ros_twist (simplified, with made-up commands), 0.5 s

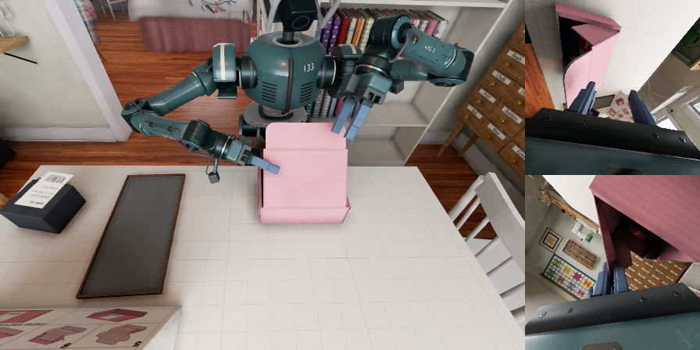R 472 -80 144, 30 90 -30, -70 0 -71, 7. L 465 72 256, 44 -36 -82, 89 5 45, 60. Base. Camera 892 -151 584, -67 7 -74, 7 100 3

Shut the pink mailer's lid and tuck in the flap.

right_twist: {linear: {x: 0.000, y: 0.000, z: 0.000}, angular: {x: 0.00, y: 0.00, z: 0.00}}
right_gripper: {position: 0.000}
left_twist: {linear: {x: -0.025, y: -0.116, z: 0.011}, angular: {x: 0.22, y: -0.10, z: 0.01}}
left_gripper: {position: 0.060}
cmd_vel: {linear: {x: 0.000, y: 0.000}, angular: {z: 0.000}}
